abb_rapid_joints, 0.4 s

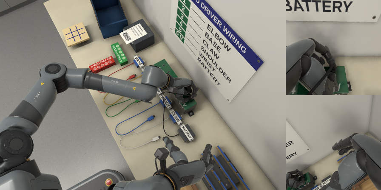R joints 52 26 -32 132 28 -115 126, 524 -4 325, 35 65 -68, 74 -64 -23, 96, tips 17 -13 122, 29 106 124, 6 107 125, -18 107 121. L joints 44 60 -51 98 56 -42 79, 686 178 71, 7 -60 -80, -96 -27 12, 0, tips 15 -36 107, 25 -57 110, 6 -45 64, -14 -43 56. Torso joints 593. Camera 399 -62 949, 13 37 -92, 88 -47 -6
T_ROB_R: MoveAbsJ [52.4,26.0,-32.1,131.7,27.6,-115.2,126.3], vmax, fine, tool0;
T_ROB_R: g_MoveTo 96.0;
T_ROB_R: Set_thumb [16.8,-12.7,121.9];
T_ROB_R: Set_index [29.1,105.9,123.5];
T_ROB_R: Set_middle [5.6,107.0,124.6];
T_ROB_R: Set_ring [-18.0,106.8,121.1];
T_ROB_L: MoveAbsJ [43.6,60.2,-51.3,97.5,55.6,-42.4,79.3], vmax, fine, tool0;
T_ROB_L: g_MoveTo 0.0;
T_ROB_L: Set_thumb [15.0,-35.9,107.4];
T_ROB_L: Set_index [24.8,-56.9,109.6];
T_ROB_L: Set_middle [5.6,-45.4,63.6];
T_ROB_L: Set_ring [-13.5,-42.5,56.4];
Set_torso [593.3];

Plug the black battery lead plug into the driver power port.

T_ROB_R: MoveAbsJ [52.3,26.1,-32.1,131.8,27.5,-115.2,126.2], vmax, fine, tool0;
T_ROB_L: MoveAbsJ [43.4,60.1,-51.4,97.3,55.3,-42.3,79.1], vmax, fine, tool0;
T_ROB_L: g_MoveTo 6.9;
T_ROB_L: Set_thumb [17.3,-28.7,108.3];
T_ROB_L: Set_index [25.8,-63.1,109.4];
T_ROB_L: Set_middle [5.6,-43.1,74.2];
T_ROB_L: Set_ring [-13.4,-40.3,64.7];
